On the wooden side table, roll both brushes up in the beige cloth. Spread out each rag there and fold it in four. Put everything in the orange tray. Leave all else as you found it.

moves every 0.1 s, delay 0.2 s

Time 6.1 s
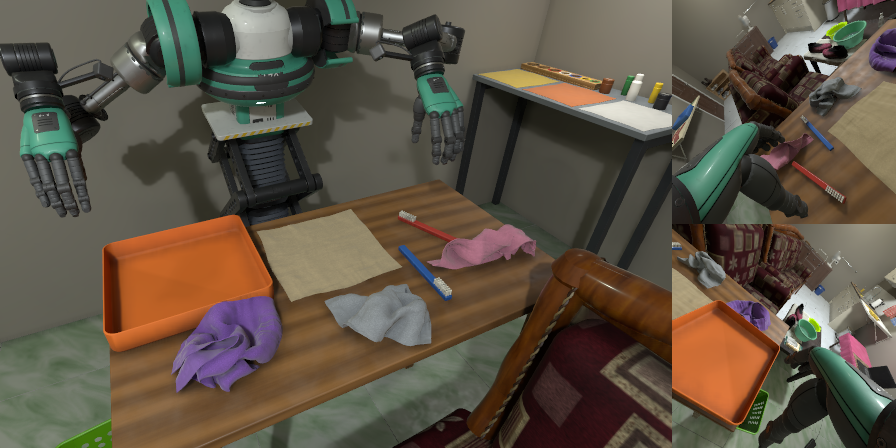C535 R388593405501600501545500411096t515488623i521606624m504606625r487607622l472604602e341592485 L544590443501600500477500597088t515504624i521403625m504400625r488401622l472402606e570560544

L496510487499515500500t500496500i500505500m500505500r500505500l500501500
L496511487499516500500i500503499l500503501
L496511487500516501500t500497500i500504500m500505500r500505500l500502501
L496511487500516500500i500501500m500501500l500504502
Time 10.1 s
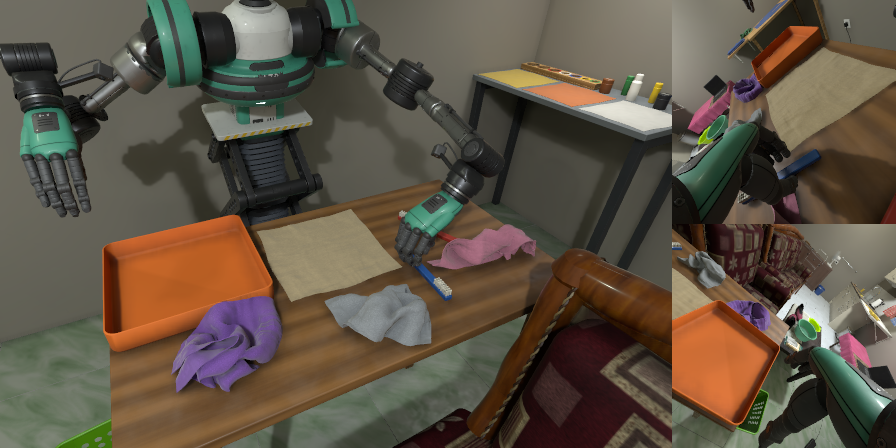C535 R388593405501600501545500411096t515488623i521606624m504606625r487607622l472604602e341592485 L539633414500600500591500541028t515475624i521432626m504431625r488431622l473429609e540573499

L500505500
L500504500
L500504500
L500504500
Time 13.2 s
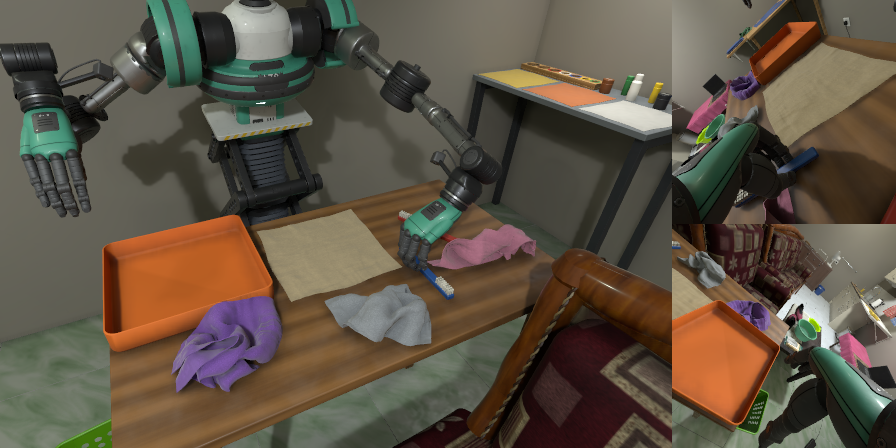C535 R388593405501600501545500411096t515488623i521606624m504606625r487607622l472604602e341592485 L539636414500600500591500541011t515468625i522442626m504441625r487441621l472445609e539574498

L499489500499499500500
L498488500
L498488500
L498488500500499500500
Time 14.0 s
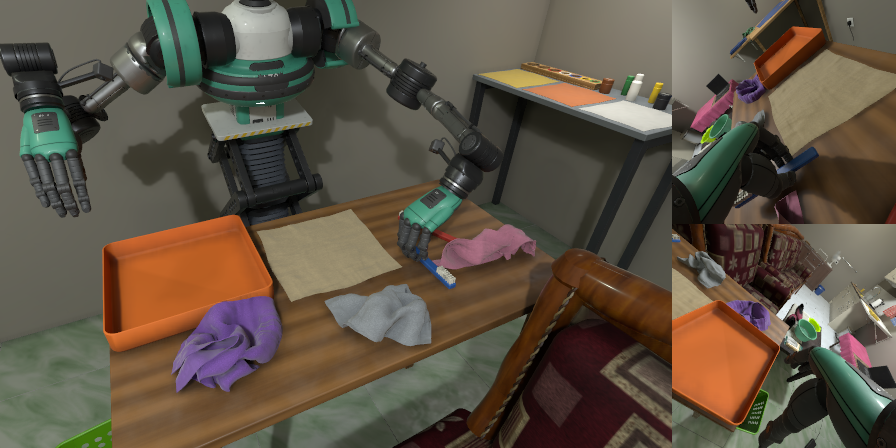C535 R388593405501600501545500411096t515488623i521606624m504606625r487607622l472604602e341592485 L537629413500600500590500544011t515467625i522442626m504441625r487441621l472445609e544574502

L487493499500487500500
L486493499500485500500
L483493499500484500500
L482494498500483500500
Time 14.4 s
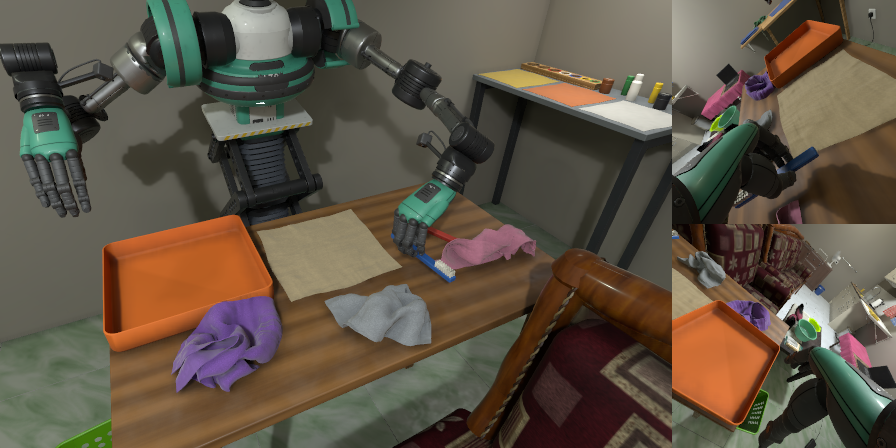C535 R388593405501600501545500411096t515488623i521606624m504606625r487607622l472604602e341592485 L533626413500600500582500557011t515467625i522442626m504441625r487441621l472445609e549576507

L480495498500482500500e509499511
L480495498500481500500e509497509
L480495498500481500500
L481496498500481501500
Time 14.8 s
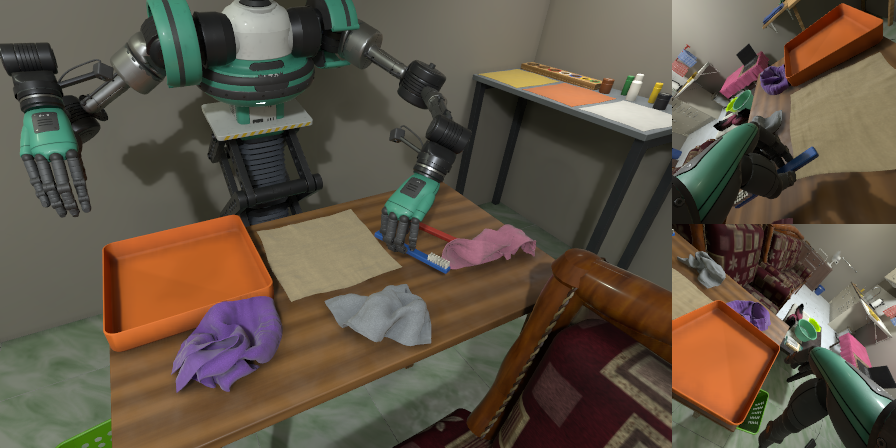C535 R388593405501600501545500411096t515488623i521606624m504606625r487607622l472604602e341592485 L526624412501600500566500575011t515467625i522442626m504441625r487441621l472445609e552576512

L481497498499482501500
L482498499500483500500
L482500499500484500500
L482501499500484500500
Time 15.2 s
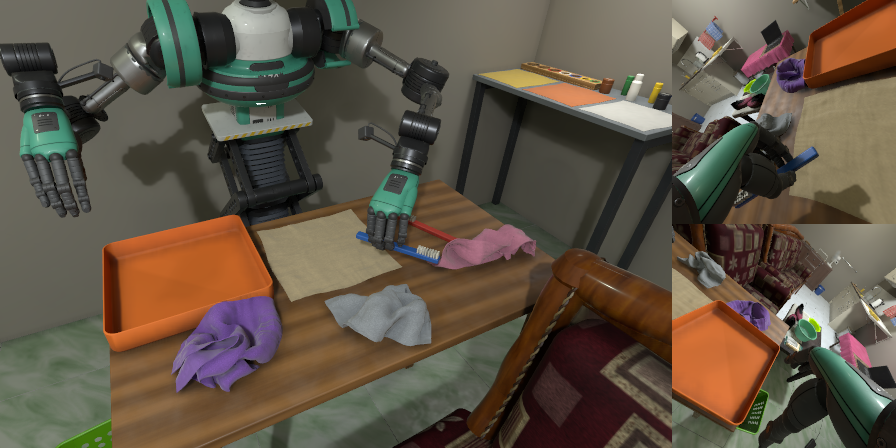C535 R388593405501600501545500411096t515488623i521606624m504606625r487607622l472604602e341592485 L518622411500600499545501589011t515467625i522442626m504441625r487441621l472445609e554575513

L482503499500484500500
L482504500500483500500
L480505500500483500500
L479506500500483500500
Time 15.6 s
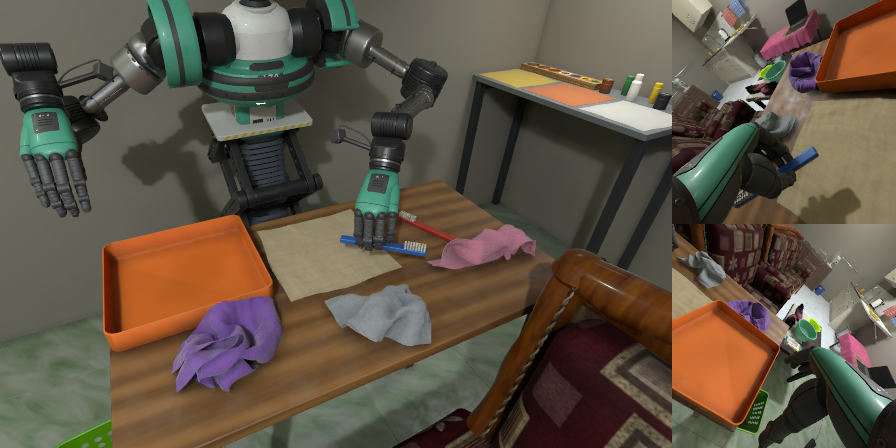C535 R388593405501600501545500411096t515488623i521606624m504606625r487607622l472604602e341592485 L511623410500600499524501597011t515467625i522442626m504441625r487441621l472445609e552576511

L480507500501483500500e489503490
L480508501500483500500
L481507500500483500500
L481509501500484500500
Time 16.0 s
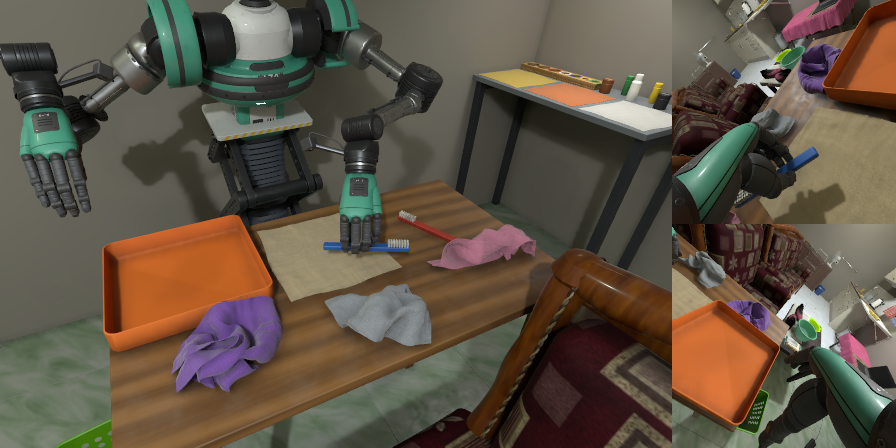C535 R388593405501600501545500411096t515488623i521606624m504606625r487607622l472604602e341592485 L503626411500600500500500600011t515467625i522442626m504441625r487441621l472445609e548578508

L482509500500485500500
L482509501500486499500
L484508501500487499500
L486508501500489500500
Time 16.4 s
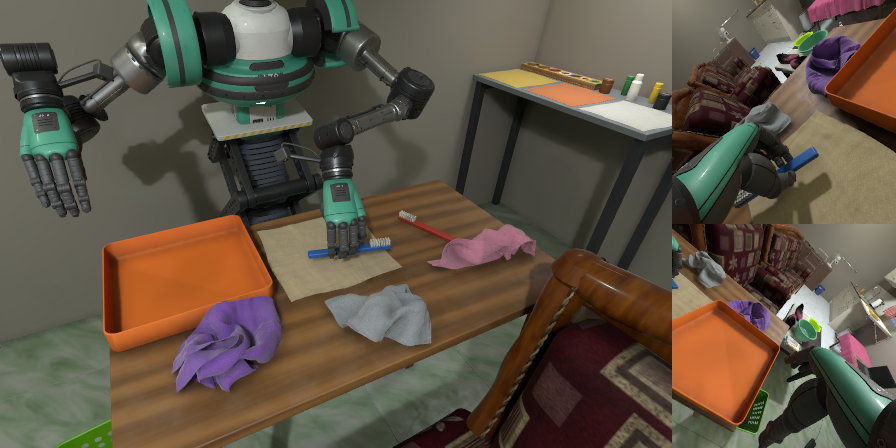C535 R388593405501600501545500411096t515488623i521606624m504606625r487607622l472604602e341592485 L495629411500600499478501598011t515467625i522442626m504441625r487441621l472445609e541582503

L488507501500491500500
L490506501500492500500
L494503500
hold
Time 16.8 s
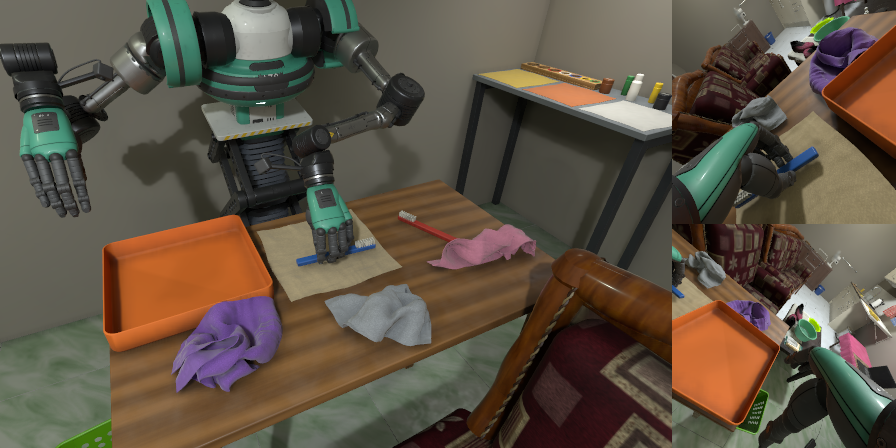C535 R388593405501600501545500411096t515488623i521606624m504606625r487607622l472604602e341592485 L490632411500600499464501593011t515467625i522442626m504441625r487441621l472445609e535584501

hold
hold
L500501501
L500503501
L500504501501500500500
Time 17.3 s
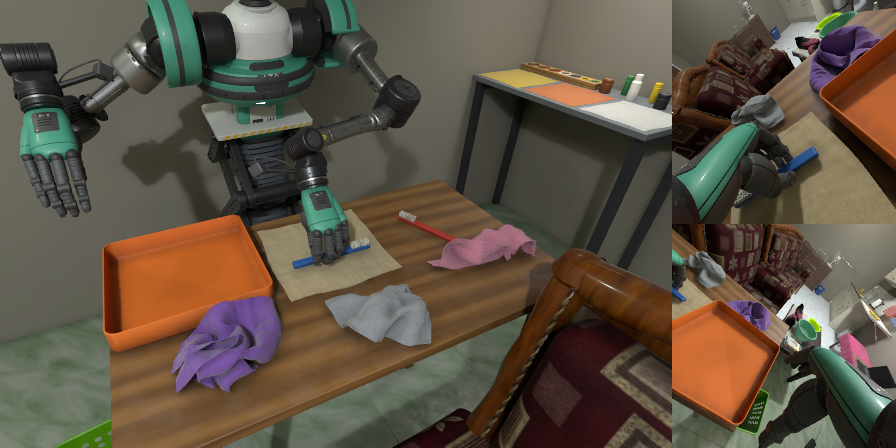C535 R388593405501600501545500411096t515488623i521606624m504606625r487607622l472604602e341592485 L489633411500600499461501592011t515467625i522442626m504441625r487441621l472445609e535584500

L501504500
L500503500i498512495m501505497
L500503501
hold
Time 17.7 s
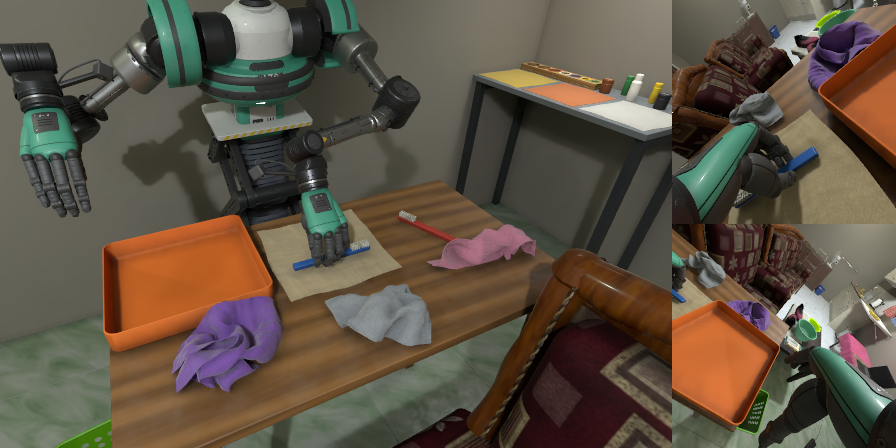C535 R388593405501600501545500411096t515488623i521606624m504606625r487607622l472604602e341592485 L489635411500600500461500592011t515467625i522442626m504441625r487441621l472445609e535585500

Li500511496r501501500
hold
hold
Lt500490497i500506498m500502499
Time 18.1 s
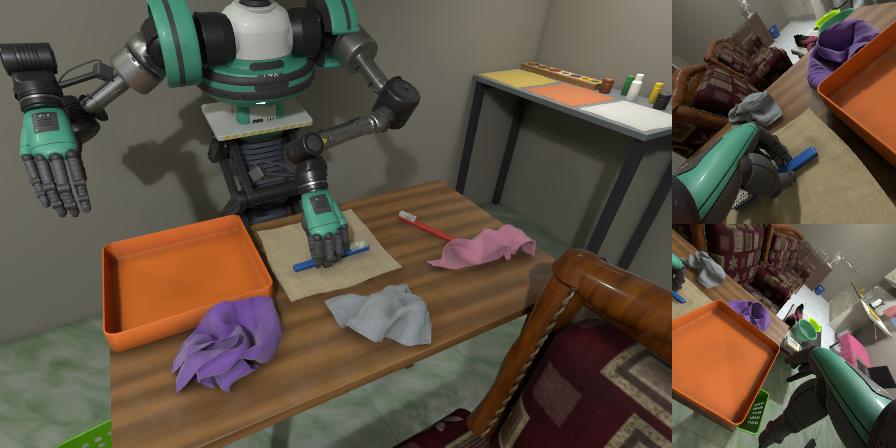C535 R388593405501600501545500411096t515488623i521606624m504606625r487607622l472604602e341592485 L489635411500600500461500592011t515467625i520442625m505441625r488441621l472445609e534585501

Lt500501500i499500500m500501500r499500500
Li499499500m500499500r499499500l500499500
Lt500501500i499498500m500498500r500498500l500498500
Lt500501500i500498500m500497500r500497500l500497500
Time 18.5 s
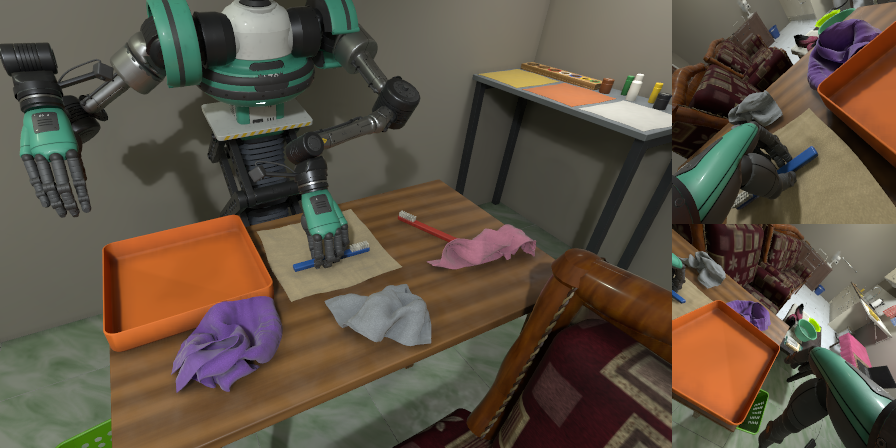C535 R388593405501600501545500411096t515488623i521606624m504606625r487607622l472604602e341592485 L489635411500600500461500592014t515470625i520441626m505441625r487441622l472445609e534585501

Lt500502500i500497500m500497500r500497500l500496500
Lt500504500i501495500m500496500r500495500l500491500
L500500500t500502500l500490500
Lt500501499m499498500
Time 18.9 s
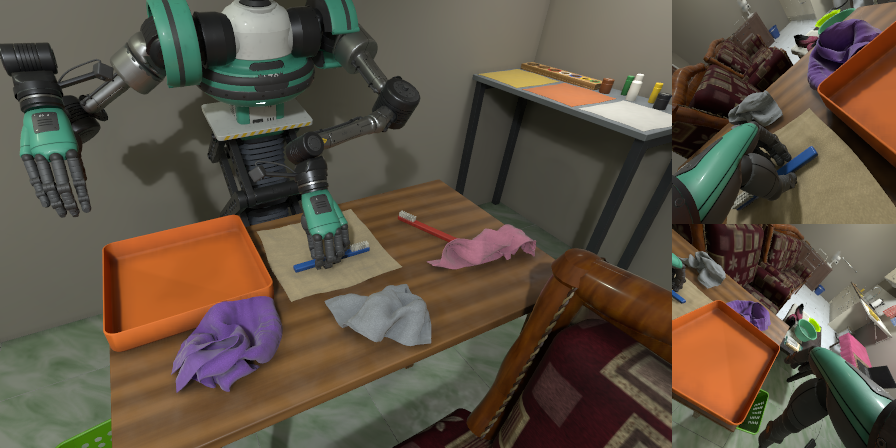C535 R388593405501600501545500411096t515488623i521606624m504606625r487607622l472604602e341592485 L489635411500600500461500592019t515472625i520437626m505437625r487437621l472440609e534585501

Lt500499499
hold
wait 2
L500495500t500501500m500499500r500499500l500499500
L500491500i500499499m500498500r500498500
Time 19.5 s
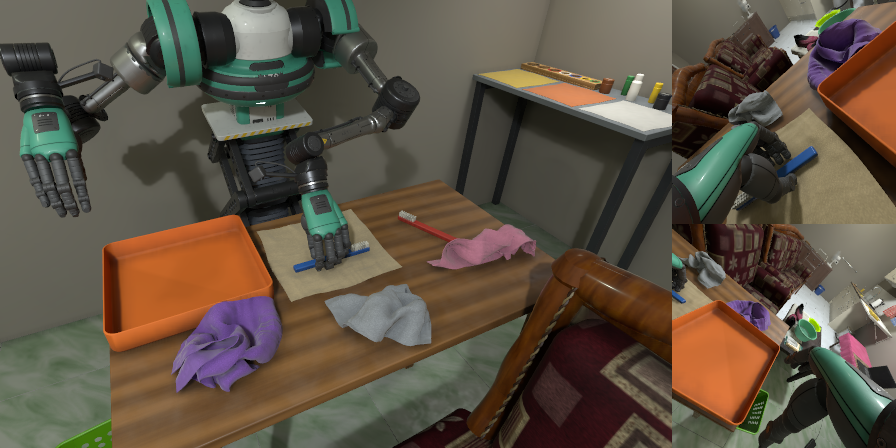C535 R388593405501600501545500411096t515488623i521606624m504606625r487607622l472604602e341592485 L489636411500600500461500592022t515472624i521434626m504435625r488435622l472432609e534585501

L501487500e503493498
L501487501t500501500i500499500l500499500e503492498
L500487500t500501500m500499500r500499500e503493498
L500488500500500501500
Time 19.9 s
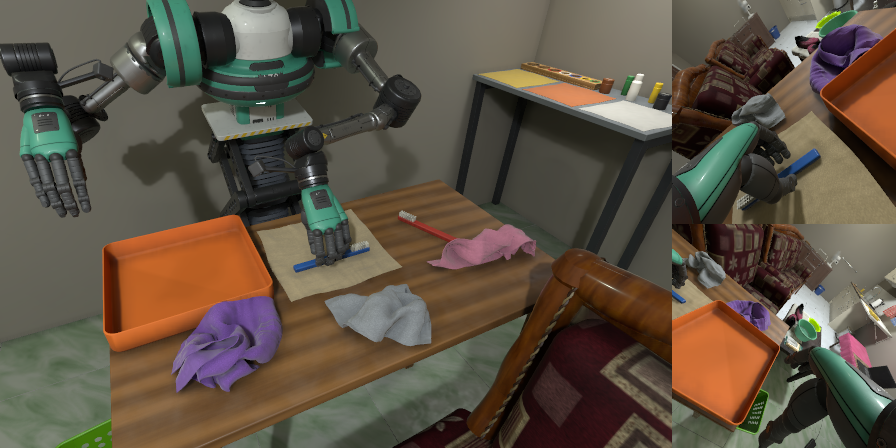C535 R388593405501600501545500411096t515488623i521606624m504606625r487607622l472604602e341592485 L489631411500600500461500592024t515473624i521433625m504433625r488433622l472431609e535583500

L502490501500501501500
L506491503500502500500t500501500i500499500l500499500
L510492506500505500500
L514492508500508500500
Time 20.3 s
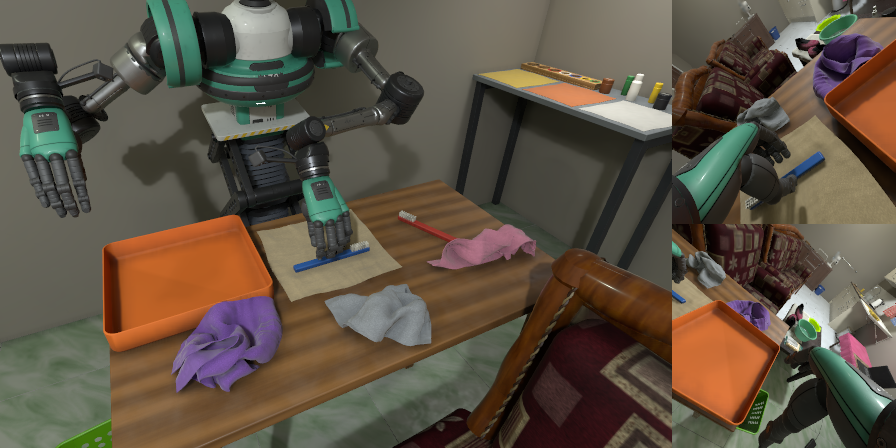C535 R388593405501600501545500411096t515488623i521606624m504606625r487607622l472604602e341592485 L490627412500600500463500593025t515473624i521433625m504433625r488432622l472431609e537582500

L518492510500511500500
L522492511500512500500
L525493513500514500500
L527494514500515501500
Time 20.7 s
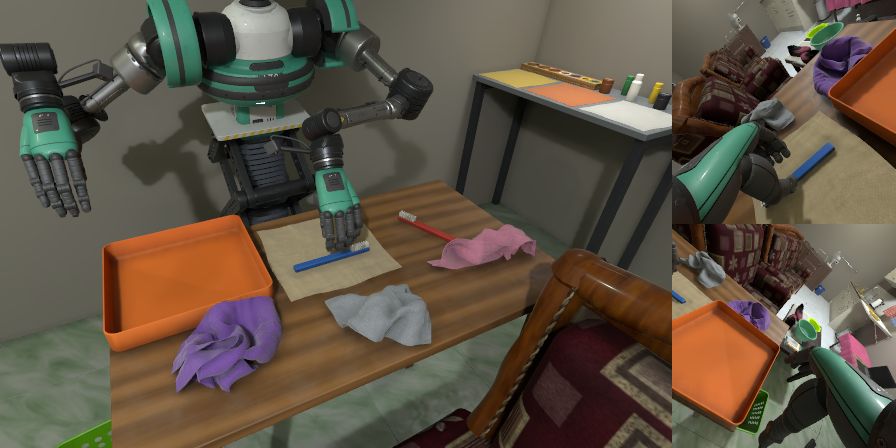C535 R388593405501600501545500411096t515488623i521606624m504606625r487607622l472604602e341592485 L497624415500600500475500597026t515474624i521432625m504433625r488432622l472430609e545580506

L529495516500516501500e526491527
L530495516500516500500m500499500r500499500e525489528
L530495516500517500500
L529496516500517501500
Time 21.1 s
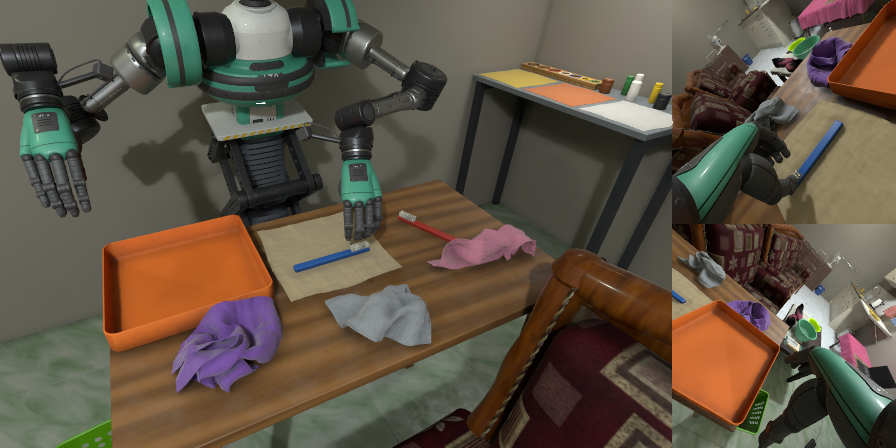C535 R388593405501600501545500411096t515488623i521606624m504606625r487607622l472604602e341592485 L507622421500600500494500600026t515474624i521432625m504433625r488432622l472430609e553579514

L529498515500516501500
L529499515500515500500
L530501515500515500500
L531502515500516500500
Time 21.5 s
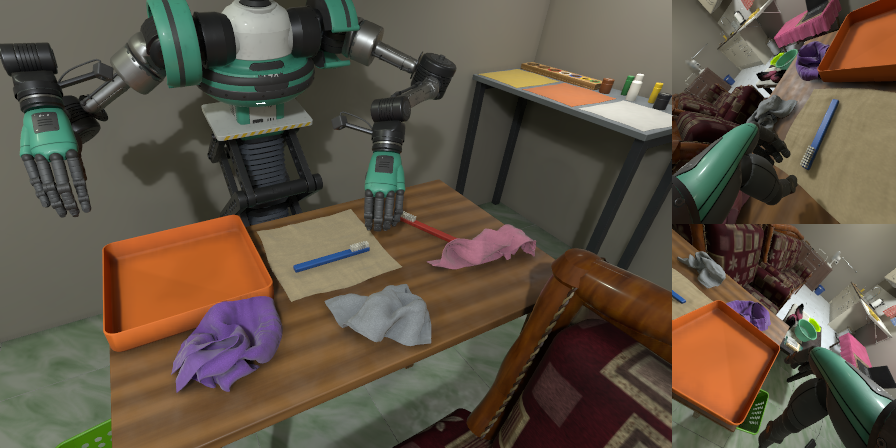C535 R388593405501600501545500411096t515488623i521606624m504606625r487607622l472604602e341592485 L518621427499600500517500598027t515474624i521432625m504432625r488431622l472430609e561575526

L534504516500517500500
L536507518500518500500
L538509518500519500500
L537510517500519500500
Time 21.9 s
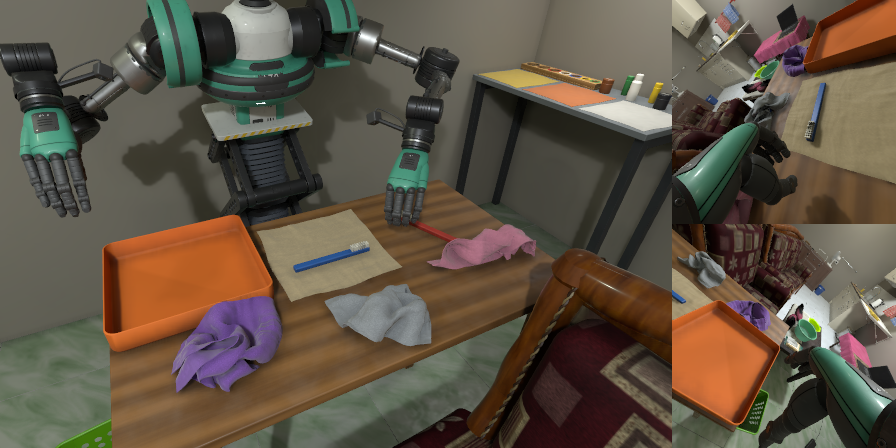C535 R388593405501600501545500411096t515488623i521606624m504606625r487607622l472604602e341592485 L534623434500600500542500591027t515474624i521432625m504432625r488431622l472430609e566573537

L533510515500517500500
L529511514500514500500e501499505
L521510510500511500500
L514510506500507500500
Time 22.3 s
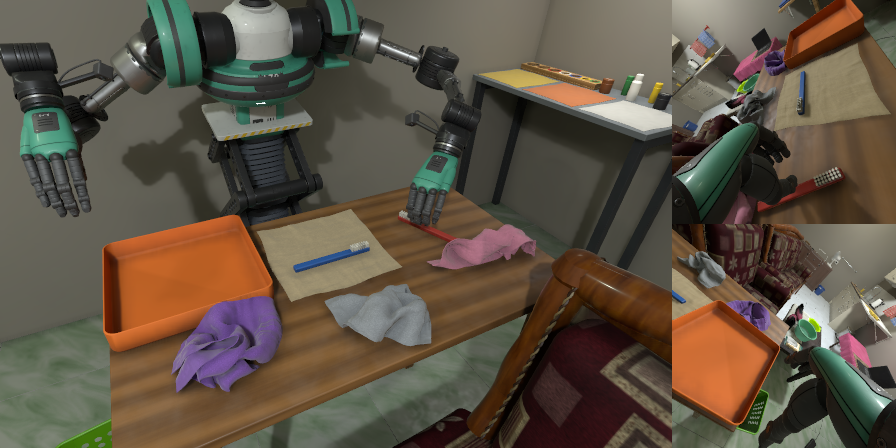C535 R388593405501600501545500411096t515488623i521606624m504606625r487607622l472604602e341592485 L547627440500600500562500579027t515474624i521432625m504432625r488431622l472430609e567573541

L506510503
L502509501
L500508500
L500507500
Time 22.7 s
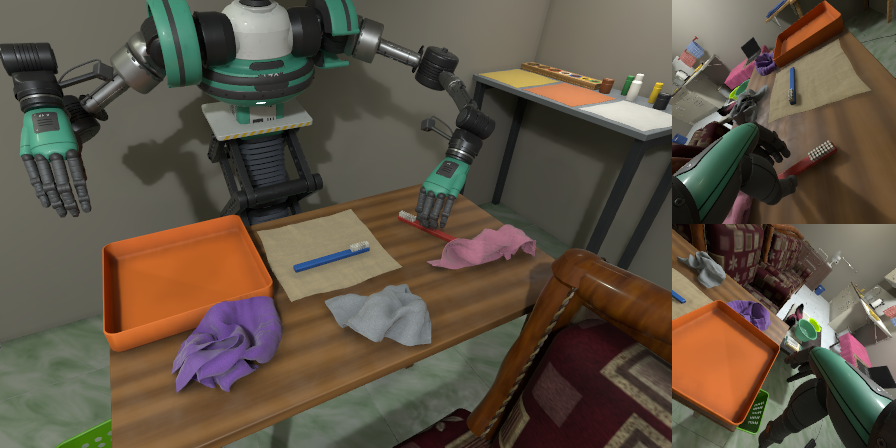C535 R388593405501600501545500411096t515488623i521606624m504606625r487607622l472604602e341592485 L551631442499600500567500575027t515474624i521432625m504432625r488431622l472430609e566574541

L500506500
L500505500
L500504500
hold
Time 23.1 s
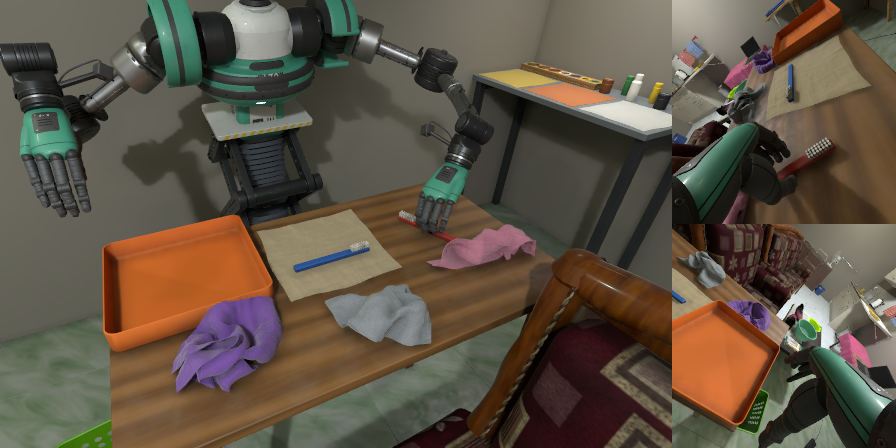C535 R388593405501600501545500411096t515488623i521606624m504606625r487607622l472604602e341592485 L551634442499600500566500575027t515474624i521432625m504432625r488431622l472430609e566575541

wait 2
L500500501500501500500m500501500r500501500
L500501501
L500502500t500498500i500502500
L500503499t501493499i500504499m500501500
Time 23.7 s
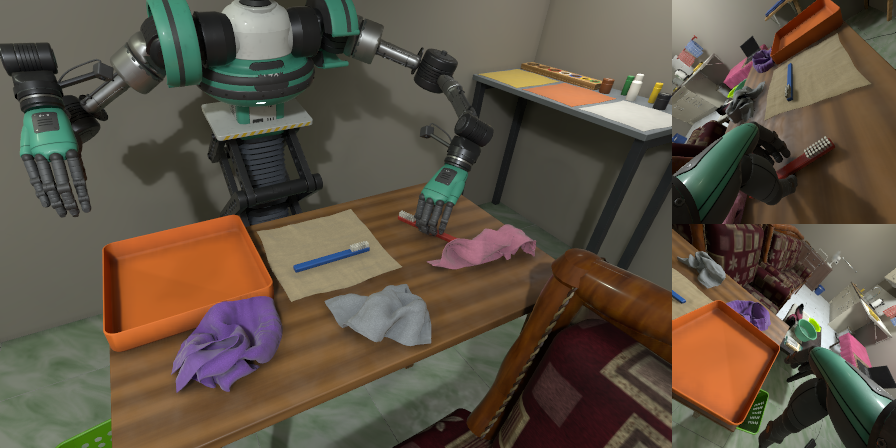C535 R388593405501600501545500411096t515488623i521606624m504606625r487607622l472604602e341592485 L551634442500600500567500574027t515474624i521432625m504432625r488432622l472430609e566576541

L500503500t500499500i500501500r500501500l501501500
L500503500500501499500t500494499i500503499m500502499
Lt499503501i500499500m500501500l500501500
hold
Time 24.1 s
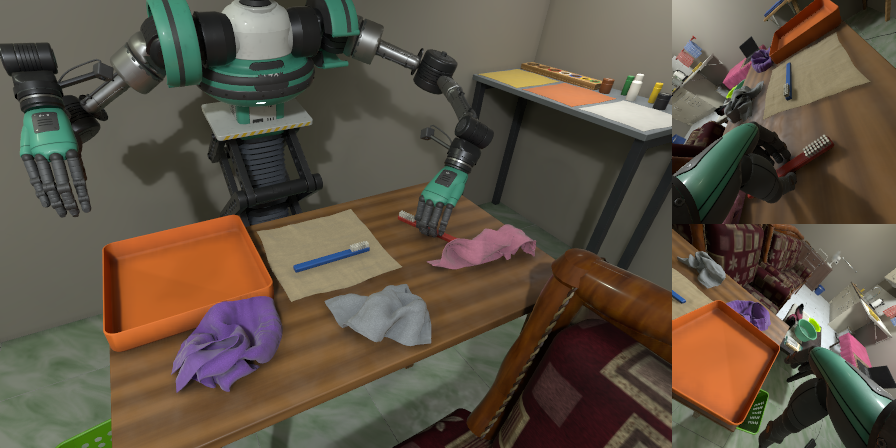C535 R388593405501600501545500411096t515488623i521606624m504606625r487607622l472604602e341592485 L551636442500600500567500574021t515470624i521435625m504433625r488433622l472430609e566576540

Lt500504501
hold
hold
Lt500494500i500503500m500505500r500505500l500505500
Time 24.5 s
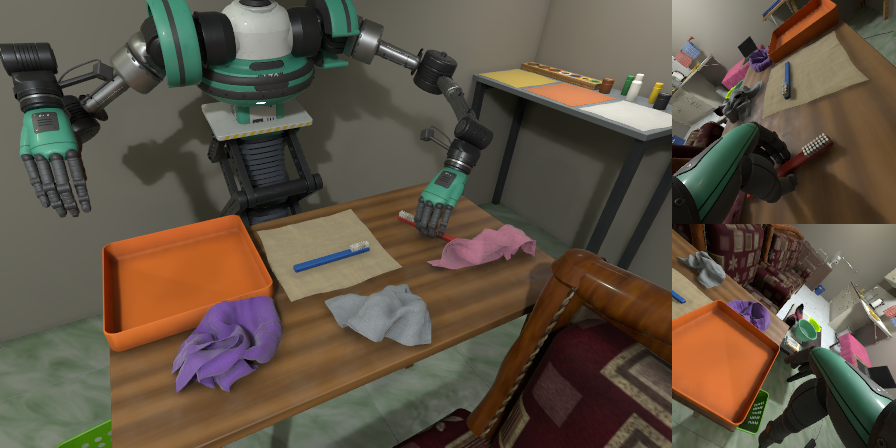C535 R388593405501600501545500411096t515488623i521606624m504606625r487607622l472604602e341592485 L551636442500600500568500574024t515473625i521434625m504434625r488433622l472431609e566576540

hold
Li500503500m500505500r500505500l500505500
Lt500495500i500503501m500505500r500505500l500505500
Lt500500499i500503501m501500500r500505500l500505500
Li500505500m500499500r500505500l501505500
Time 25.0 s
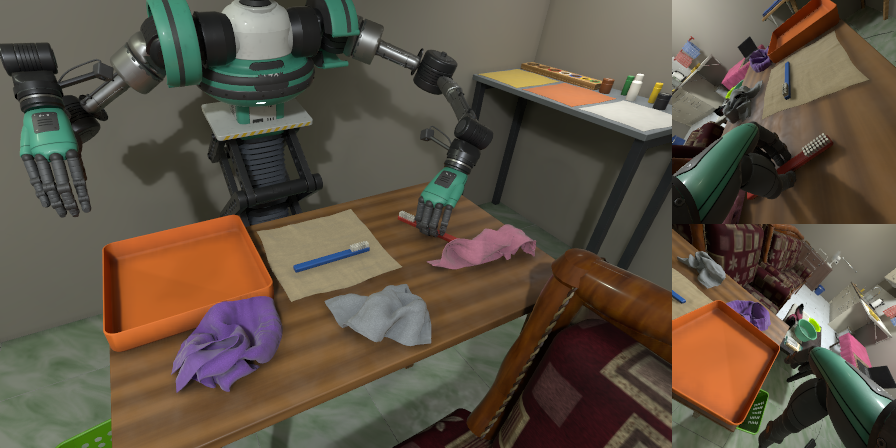C535 R388593405501600501545500411096t515488623i521606624m504606625r487607622l472604602e341592485 L551636442500600500568500574014t515467625i521437625m504439626r488439622l472437609e566576540

Lt500500499i500507499r500500499l501505500
Lt500494499i500503499m500502499r500501500l500503500
Lt501486497i500504499m500504499r500501500
Lt502480494i500507497m500506498r500501500
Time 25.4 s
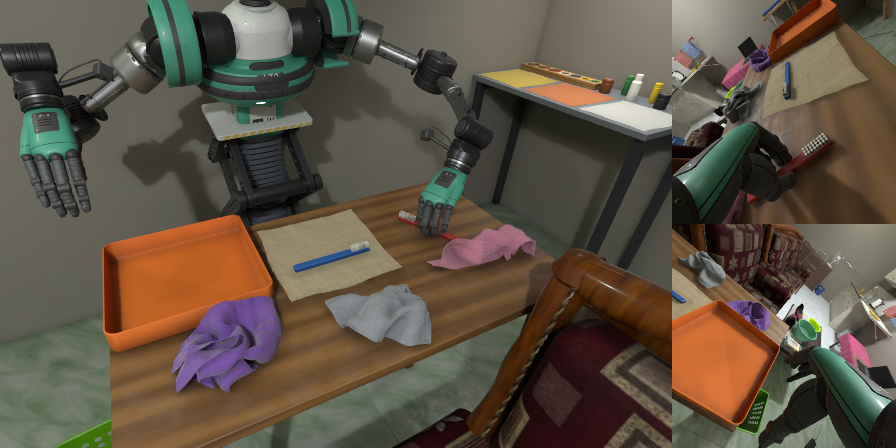C535 R388593405501600501545500411096t515488623i521606624m504606625r487607622l472604602e341592485 L551636442500600500568500574014t515469624i521441626m504439625r488442621l473443609e566576540

Li500509497r500503499
Li500510496m500505498r500504499
Li499511496
hold
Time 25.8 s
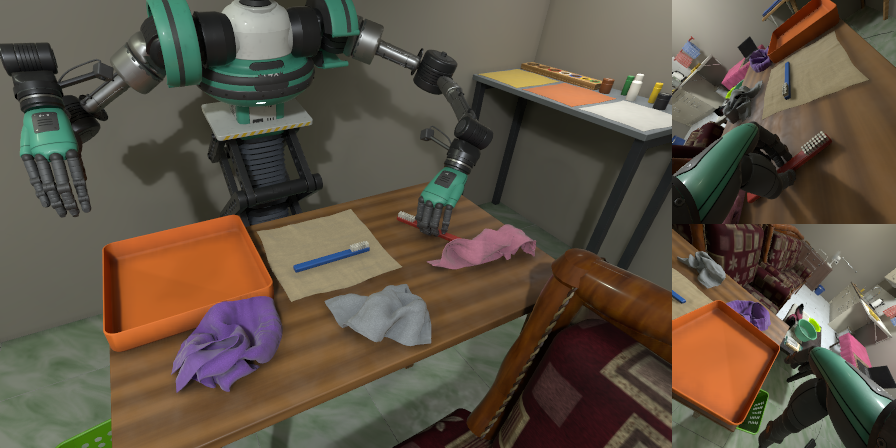C535 R388593405501600501545500411096t515488623i521606624m504606625r487607622l472604602e341592485 L551636442500600500568500574011t516466624i521440626m504440625r487442622l472444609e566576540

Lt500483494
L500499500
L499495500500499500500
L499491500
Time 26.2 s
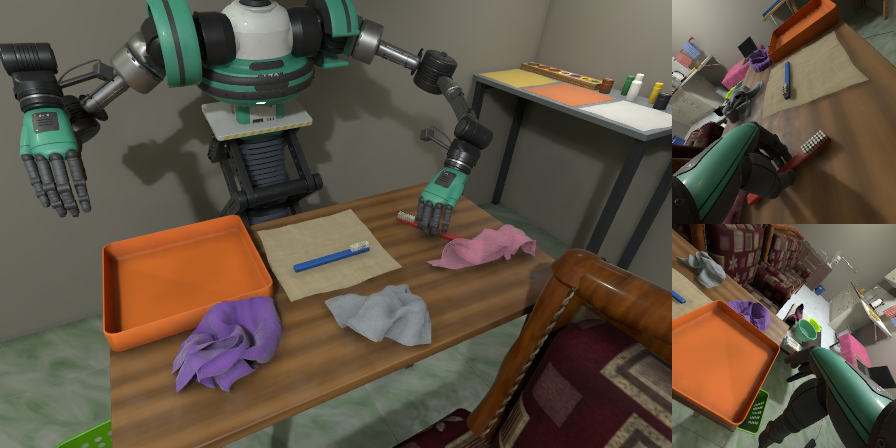C535 R388593405501600501545500411096t515488623i521606624m504606625r487607622l472604602e341592485 L551636442500600500568500574011t516466624i521440626m504441625r487443622l472444609e566576540

L499487500500498500500
L498486500500498501500
L497486500500497501500
L496488500500497500500r501503499
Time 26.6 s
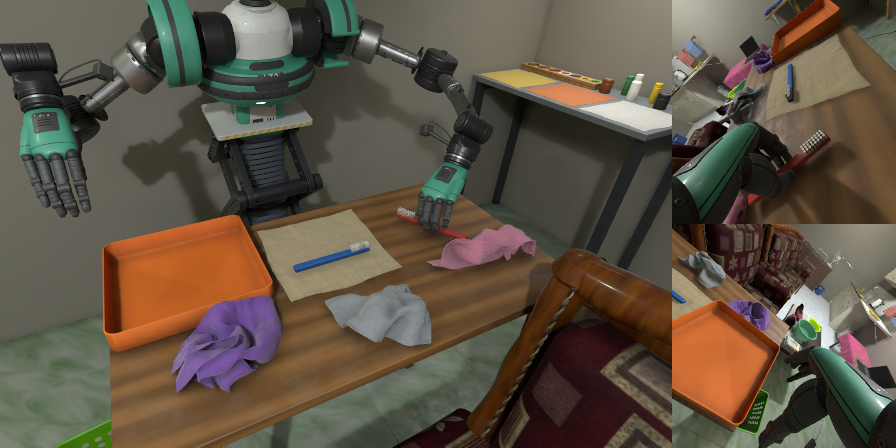C535 R388593405501600501545500411096t515488623i521606624m504606625r487607622l472604602e341592485 L551632442500600500566500575011t516466624i521440626m504441625r487443622l472444609e566575541

L494490499500496500500
L491491498499495501500
L487493497499492501500
L483493496499490501500
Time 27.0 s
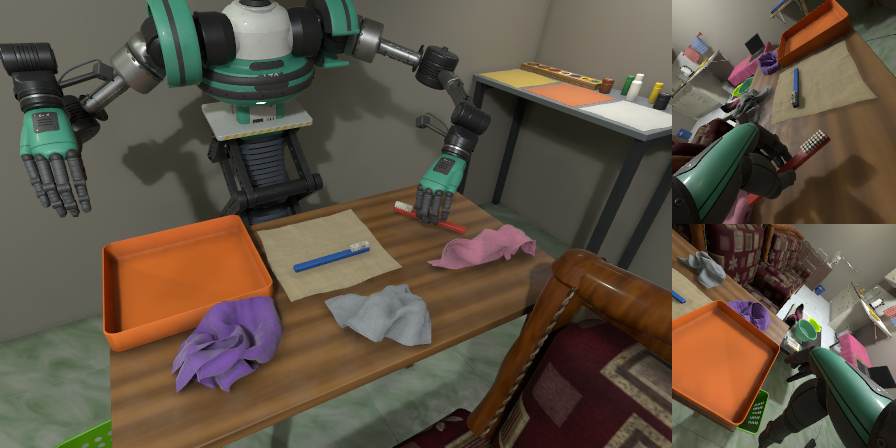C535 R388593405501600501545500411096t515488623i521606624m504606625r487607622l472604602e341592485 L548627441499600500562501579011t516466624i521440626m504441625r488443622l472444609e567573542

L479494494498489501500
L476494493497488502500e502496502
L473495492497486502500t499483494
L471494492496485502500
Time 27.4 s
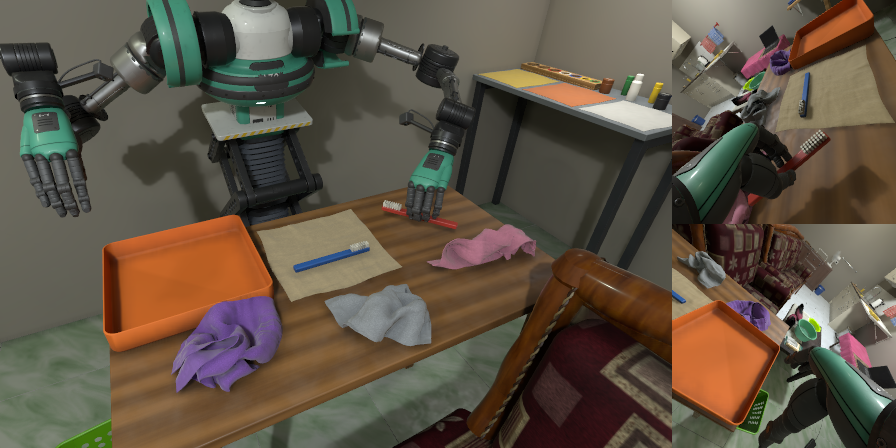C535 R388593405501600501545500411096t515488623i521606624m504606625r487607622l472604602e341592485 L542625439498600497551503586011t516466624i521440626m504441625r488443622l472444609e567573543

L470494491496484502500
L469496491496484501500
L469497490496484501500
L470498489496484501500
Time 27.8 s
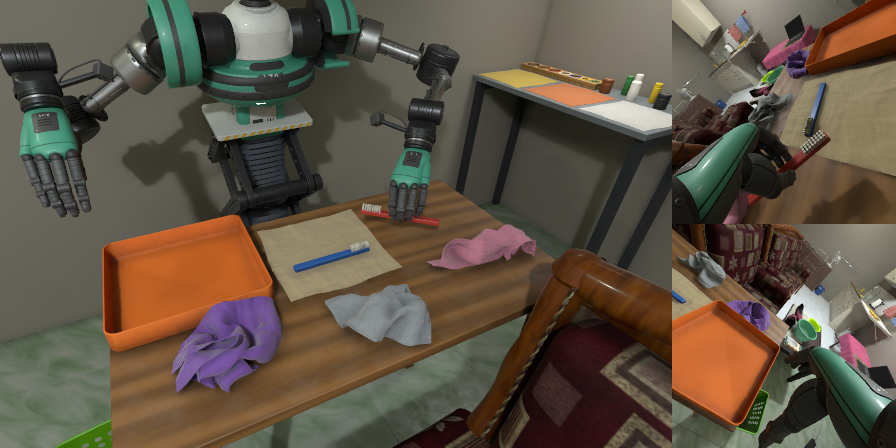C535 R388593405501600501545500411096t515488623i521606624m504606625r487607622l472604602e341592485 L528623435497600491529510595011t516466624i521440626m504441625r488443622l472444609e567573542

L471498489495484501500
L473499489495484500500
L474500490495485500500
L474503489495485500500
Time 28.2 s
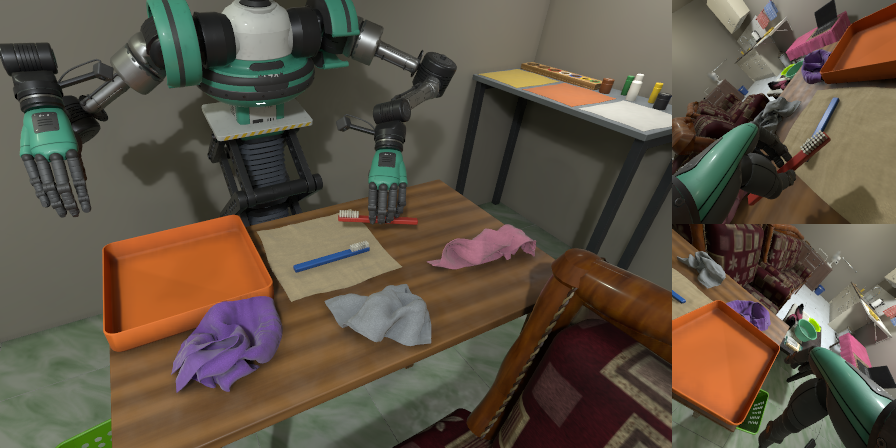C535 R388593405501600501545500411096t515488623i521606624m504606625r487607622l472604602e341592485 L516622431499599484508516598011t516466624i521440626m504441625r488443622l472444609e563579536

L473506489494485500500
L472508488493484499500t498484494m501505498r500504498
L473510488493484498500
L473510488493484498500e472521475
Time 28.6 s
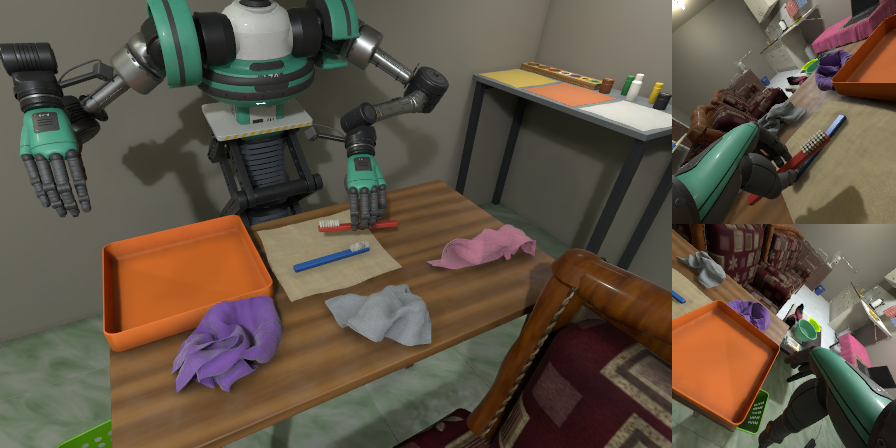C535 R388593405501600501545500411096t515488623i521606624m504606625r487607622l472604602e341592485 L506624426503597476487524596011t515466624i521440626m504441625r488443622l472444609e556588528

L474511489493485498500e471518477
L476511490493486498500e471516479
L480510491495489498500
L484508493496491498500
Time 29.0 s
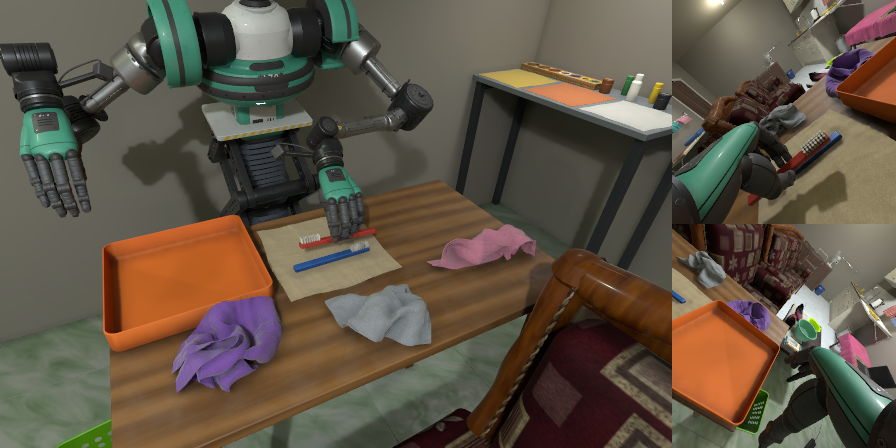C535 R388593405501600501545500411096t515488623i521606624m504606625r487607622l472604602e341592485 L496629421511594468468533589011t515467624i521440625m504441625r487444621l472444609e544596518

L491504496
L497502499499498499500
hold
Lt499483495i500510497r501501500
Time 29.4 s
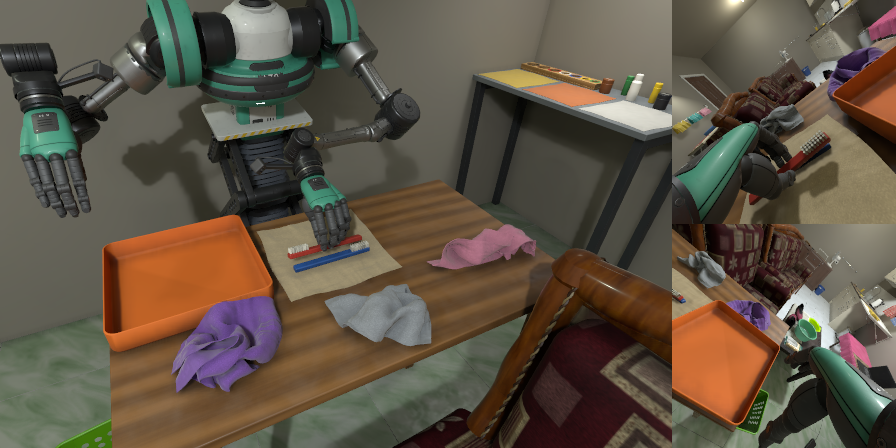C535 R388593405501600501545500411096t515488623i521606624m504606625r487607622l472604602e341592485 L491631419515593466461537584011t515466624i521440625m504441625r487445621l472444609e538598515

hold
L500500500501501499500
L501502500502501496500
L501504500503502493500
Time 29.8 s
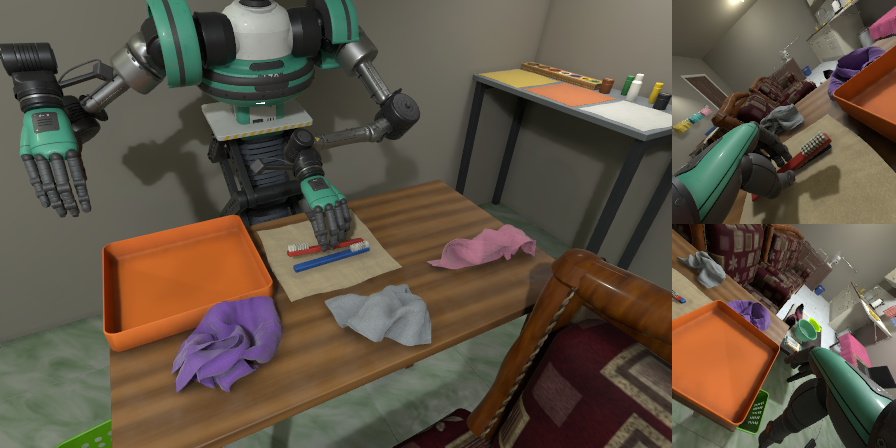C535 R388593405501600501545500411096t515488623i521606624m504606625r487607622l472604602e341592485 L492631419516593466462537585011t514466624i521440626m504440625r488444621l472444609e538598515

L501505500503502493500
L501504500502501495500
L500503500
L500502500
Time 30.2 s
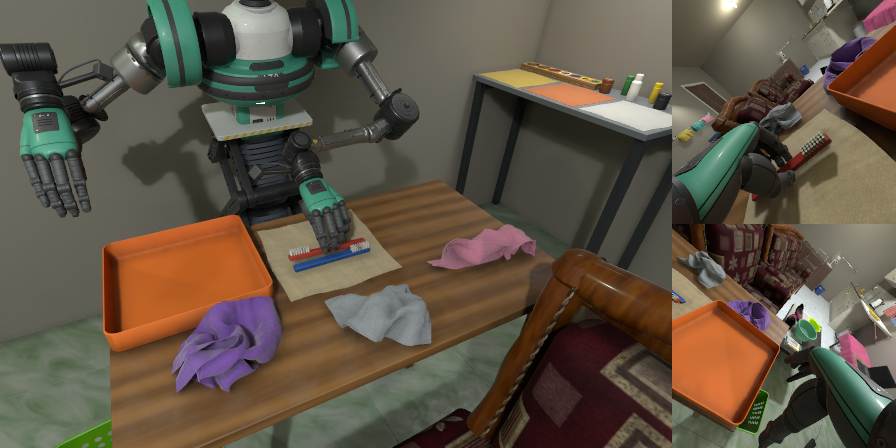C535 R388593405501600501545500411096t515488623i521606624m504606625r487607622l472604602e341592485 L492633419523592469467537587011t514466624i521440626m504440625r488444621l472444609e537598513

L500502500
L500502500
L500502500t501483494m500506497
hold
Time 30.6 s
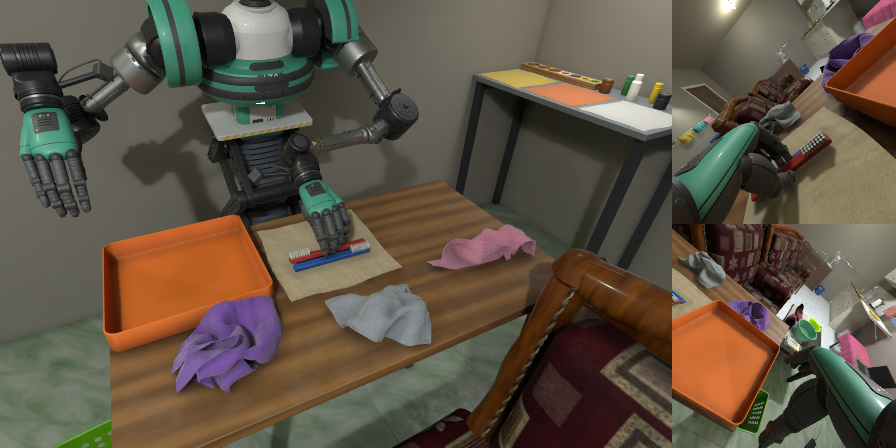C535 R388593405501600501545500411096t515488623i521606624m504606625r487607622l472604602e341592485 L492634419524592469467537587011t514466625i521440626m504440625r488444621l472444609e537598513

L500500500
hold
hold
hold
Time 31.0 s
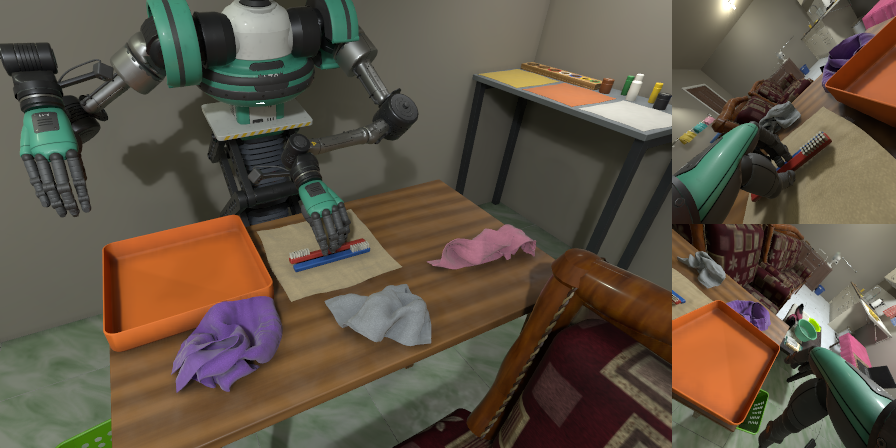C535 R388593405501600501545500411096t515488623i521606624m504606625r487607622l472604602e341592485 L492633419524592469467537587011t515466624i521440626m504441625r488445621l472444609e537598513

hold
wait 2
L500500500501500500500t501487496i500507498m500505498r500501500
Lt500496499i500502499m500502499r500501500
Lt500501500i500499500m500499500r500499500
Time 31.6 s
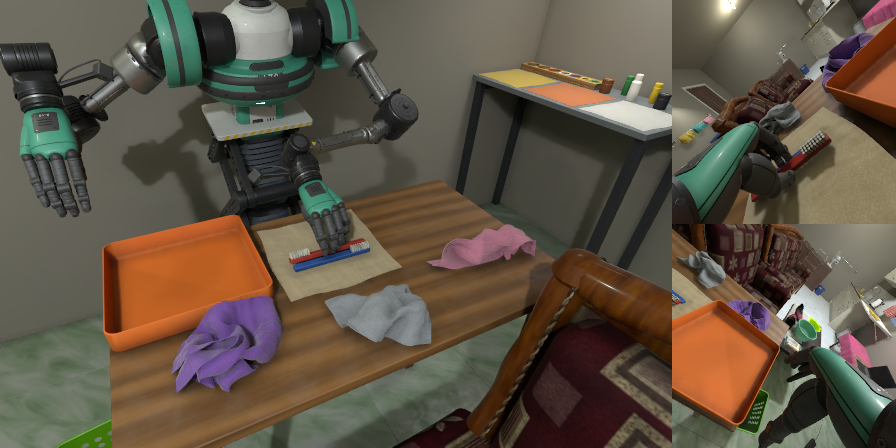C535 R388593405501600501545500411096t515488623i521606624m504606625r487607622l472604602e341592485 L492634419524592469467537587011t515466624i521440626m504441625r488445621l472444609e537598513

L501501500t500501500i500499500r500498500l500498500
Lt500499500r500499500l500499500
Lt500500499m500499500r500498500l500498500
L500501500t500503500i500496500m500496500r500495501l500496500
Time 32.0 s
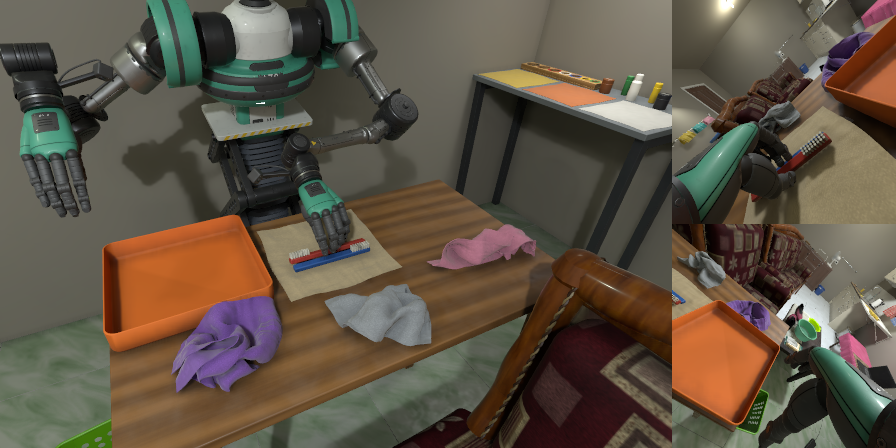C535 R388593405501600501545500411096t515488623i521606624m504606625r487607622l472604602e341592485 L492634419524592470467537587014t515468625i521439626m504439625r488444621l472443609e537598513

Lt500504500i500495500r500494501
Lt500503500i500496500m500498500
Li500499500l500498500
L500499500
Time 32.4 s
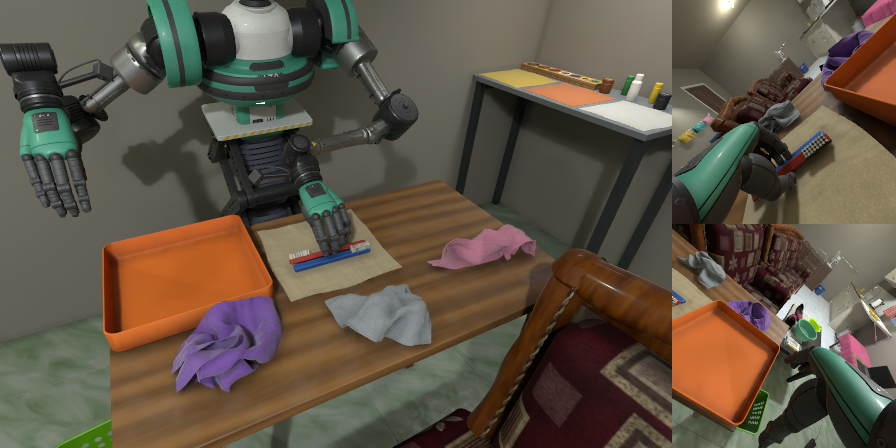C535 R388593405501600501545500411096t515488623i521606624m504606625r487607622l472604602e341592485 L492634419524592470467536587021t515471625i521435626m504436625r488439621l472439609e537598513

hold
Lt500499500r500498500l500495500
L500499500t500499500m500499500r500497500
L500497501
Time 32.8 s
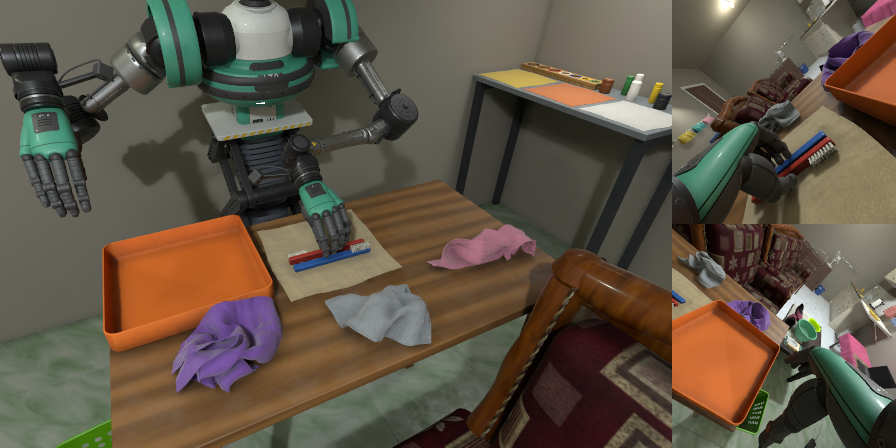C535 R388593405501600501545500411096t515488623i521606624m504606625r487607622l472604602e341592485 L492634419524593470467536587022t515472624i521435626m504436625r488438621l472437609e537598513

L500494501t500501500r499498500l501498500
L500491501m500499500
L500488501i500499500m500499500r500498500l500498500
L500487502t500501500m500499500
